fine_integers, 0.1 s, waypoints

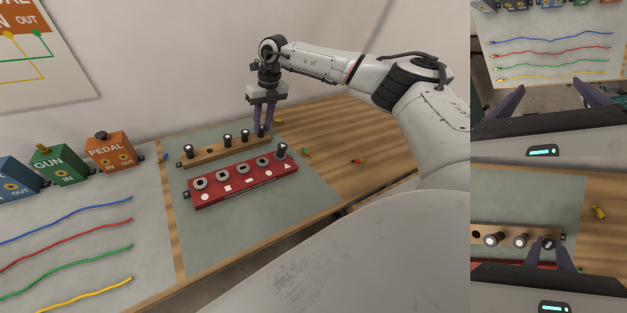R 541 -364 62, 0 0 -100, -16 -99 0, 32. L 365 474 282, 0 0 -100, 0 -100 0, 128. Base. Head -28 46. Camera 141 -38 436, 61 -32 -72, -47 -88 0
54121,-36432,6153,-31317,2478,-1,3238,36506,47376,28159,-31416,-2,-2,12800,0,0,0,-4874,8079

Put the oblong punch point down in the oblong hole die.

53381,-35434,10437,-31139,4143,21,1936,36504,47374,28165,-31415,-2,-3,12800,-2,3,2,-4799,8079
